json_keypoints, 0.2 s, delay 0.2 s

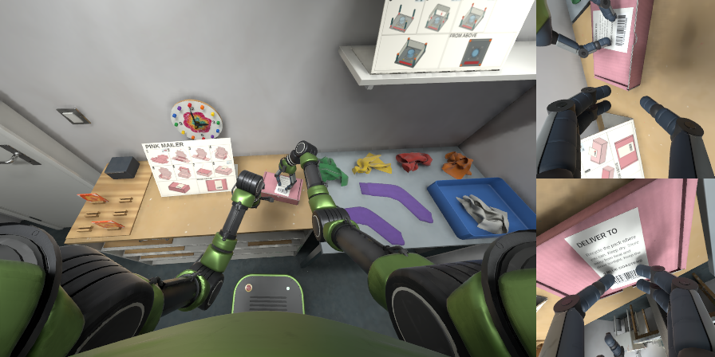R 594 -75 884, -38 11 -92, -52 -85 12, 29, tips 0 -24 146, 12 22 146, -12 22 147. L 513 48 940, 59 -15 -79, -77 19 -61, 40, tips 0 29 145, 12 -28 146, -12 -28 146. Base. Camera 106 0 1686, 55 1 -83, 1 -100 0
{"right": {"points": [639.1, -88.0, 994.2, 606.7, -54.8, 880.9, 581.3, -95.9, 886.6], "thumb": [0.0, -23.8, 146.3], "index": [11.5, 22.0, 146.3], "middle": [-11.5, 22.0, 146.7]}, "left": {"points": [441.9, 66.0, 1034.7, 490.4, 53.8, 921.7, 536.0, 42.2, 958.2], "thumb": [0.0, 28.8, 145.3], "index": [11.5, -28.1, 146.4], "middle": [-11.5, -27.6, 146.4]}, "base": [0.0, 0.0, 0.000]}

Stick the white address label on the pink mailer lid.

{"right": {"points": [631.0, -85.1, 981.7, 597.9, -52.3, 868.5, 573.1, -92.6, 874.2], "thumb": [0.0, -22.8, 145.2], "index": [11.5, 21.9, 146.4], "middle": [-11.5, 22.3, 146.6]}, "left": {"points": [441.2, 66.1, 1034.7, 489.7, 54.0, 921.6, 535.4, 42.4, 958.2], "thumb": [0.0, 29.5, 145.2], "index": [11.5, -28.2, 146.3], "middle": [-11.5, -27.7, 146.4]}}
